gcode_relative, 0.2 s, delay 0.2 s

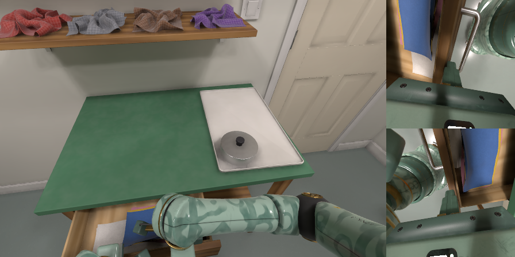R 262 -1 825, -1 0 -100, 100 1 -1, 0. L 244 164 772, 19 -1 -98, -98 -1 -19, 0. Base. Head -8 45. Camera 146 -11 1373, 70 -10 -71, -14 -99 0

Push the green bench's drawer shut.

T2 G91 G1 X15.7 Y0.4 Z0.2 A-0.3 B-3.3 C-0.3 S0.0
